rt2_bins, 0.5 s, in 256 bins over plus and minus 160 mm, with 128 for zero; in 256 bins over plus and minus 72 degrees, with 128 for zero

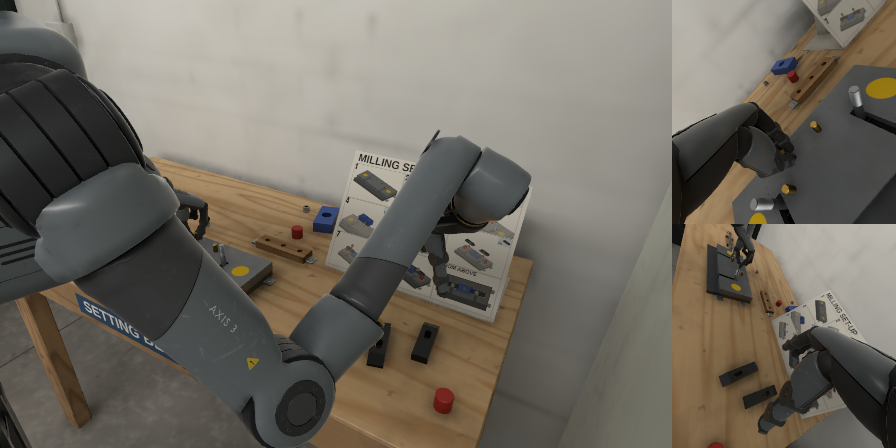R 541 -217 221, 1 0 -100, 34 94 0, 96, tips 17 -13 122, 29 106 123, 6 107 125, -18 107 121. L 370 367 72, 0 1 -100, -99 -11 0, 2, tips 16 -36 124, 24 -53 125, 6 -57 125, -14 -43 57. Base. Camera 46 -587 637, 55 68 -49, 78 -62 2

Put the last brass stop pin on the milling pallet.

0 128 128 128 128 128 128 0 128 128 128 128 128 128 128 128 128 128 128 128 128 128 123 128 128 128 254 128 128 128 128 128 128 128 128 128 128 128 128 128 128 128
